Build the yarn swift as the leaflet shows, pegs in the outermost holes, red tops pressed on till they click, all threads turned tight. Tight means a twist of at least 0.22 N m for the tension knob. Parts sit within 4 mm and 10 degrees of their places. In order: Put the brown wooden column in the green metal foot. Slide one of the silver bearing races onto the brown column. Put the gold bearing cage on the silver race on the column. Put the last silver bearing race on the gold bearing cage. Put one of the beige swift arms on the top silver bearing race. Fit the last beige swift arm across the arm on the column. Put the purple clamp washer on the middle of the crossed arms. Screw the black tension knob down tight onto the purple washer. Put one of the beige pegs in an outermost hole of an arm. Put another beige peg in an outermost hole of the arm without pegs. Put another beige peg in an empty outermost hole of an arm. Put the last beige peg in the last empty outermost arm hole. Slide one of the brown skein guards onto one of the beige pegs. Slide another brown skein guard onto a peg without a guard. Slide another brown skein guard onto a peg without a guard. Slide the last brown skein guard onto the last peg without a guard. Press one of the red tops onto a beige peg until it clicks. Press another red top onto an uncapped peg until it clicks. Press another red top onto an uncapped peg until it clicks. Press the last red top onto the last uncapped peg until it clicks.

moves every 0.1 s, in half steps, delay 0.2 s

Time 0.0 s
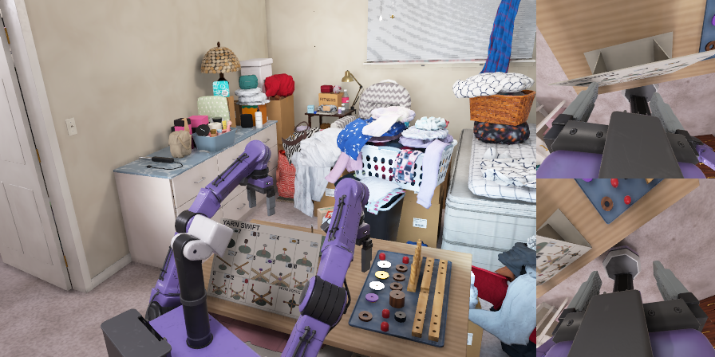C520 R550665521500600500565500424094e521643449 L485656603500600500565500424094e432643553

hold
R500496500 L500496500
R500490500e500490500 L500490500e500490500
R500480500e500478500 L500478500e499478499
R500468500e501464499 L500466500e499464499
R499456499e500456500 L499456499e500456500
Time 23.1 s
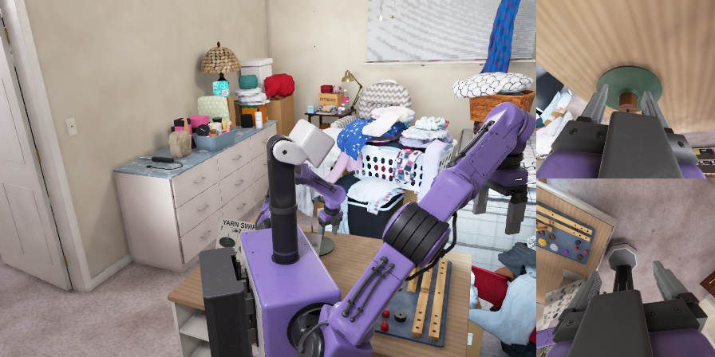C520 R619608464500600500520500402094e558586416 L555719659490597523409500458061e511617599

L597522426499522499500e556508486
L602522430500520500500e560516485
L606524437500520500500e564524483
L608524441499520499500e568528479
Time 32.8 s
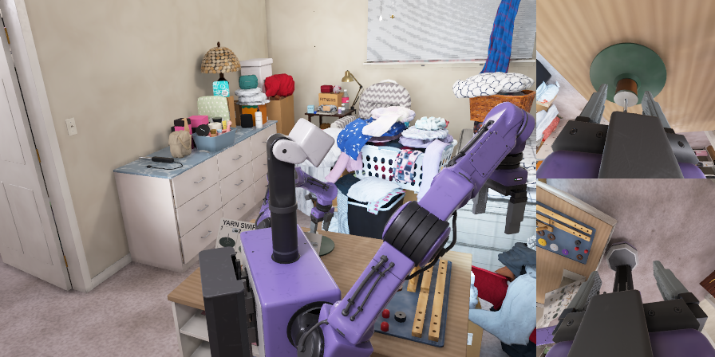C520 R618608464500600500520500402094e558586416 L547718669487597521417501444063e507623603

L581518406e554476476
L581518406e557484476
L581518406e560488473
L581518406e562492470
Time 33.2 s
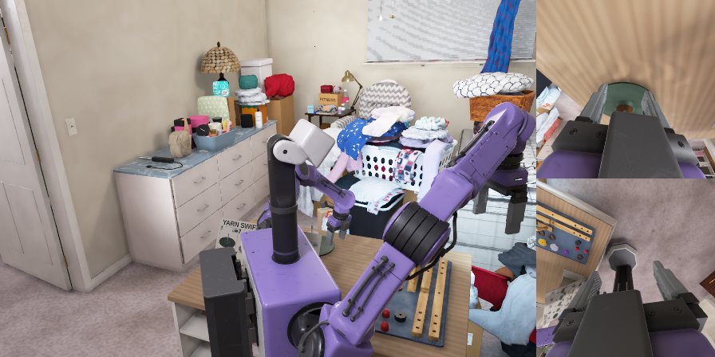C520 R619608464500600500520500402094e558586416 L562721651486597521417500443063e517618598

L581518406e565496467
L581518406500498500500e565500465
L581518406
L581518406
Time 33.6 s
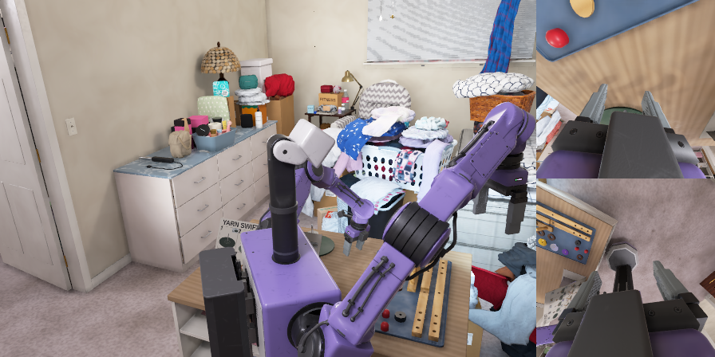C520 R619608464500600500520500402094e558586416 L577725633486597521418500443063e529617591

L579518407
L571516419
L559512432
L535506459499500499500
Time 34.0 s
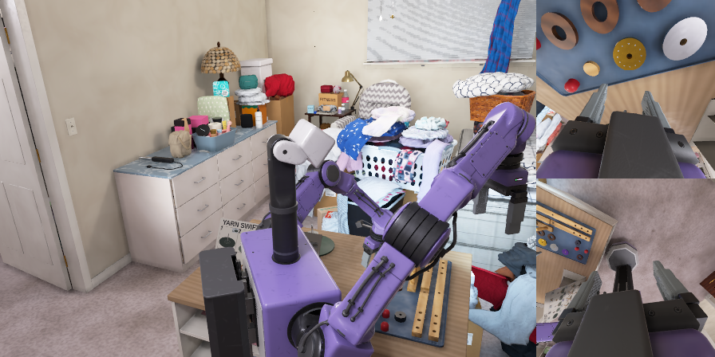C520 R619608464500600500520500402094e558586416 L592728616486597521418500443063e542619583

L513502482
hold
hold
hold
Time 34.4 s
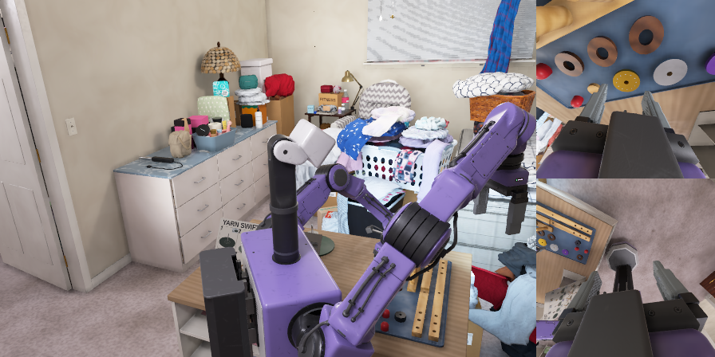C520 R619608464500600500520500402094e558586416 L597729611486597521418500443063e545620580

L500514503
L500526503
L500532503
L500526503
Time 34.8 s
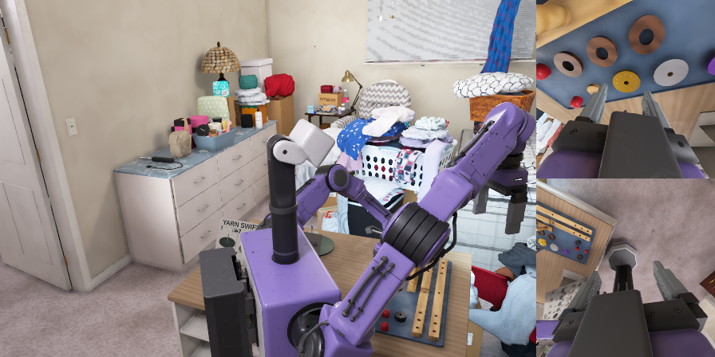C520 R619608464500600500520500402094e558586416 L596732611486597520418500443063e545621580

L499518501
L499510499
hold
hold
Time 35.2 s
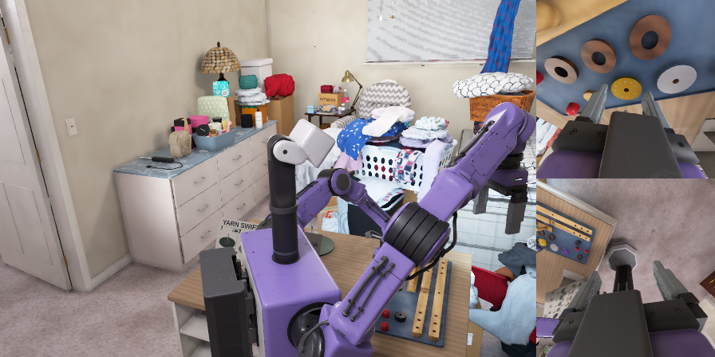C520 R619608464500600500520500402094e558586416 L596736611486597520418500443063e547624580

L500500500
L501500501500500500475
hold
L500500500
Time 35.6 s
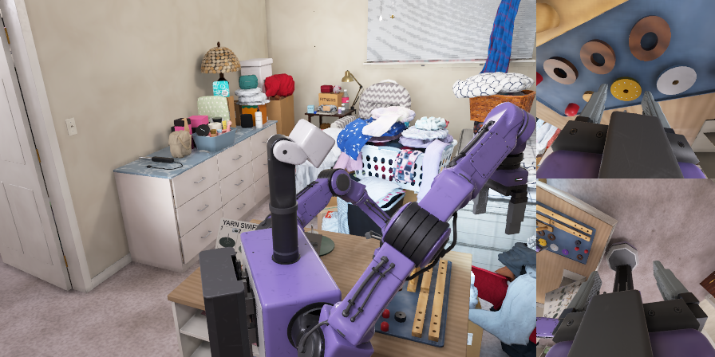C520 R619608464500600500520500402094e558586416 L596736611486597520418500443048e547624580

hold
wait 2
L486486515
L472474531
L451462553
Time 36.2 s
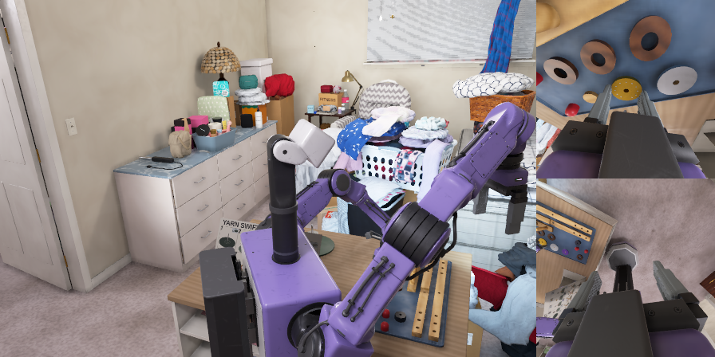C520 R619608464500600500520500402094e558586416 L596735612486597520418500443048e546624581

L438460568
L428460578
L424462583e431480543
L424464583
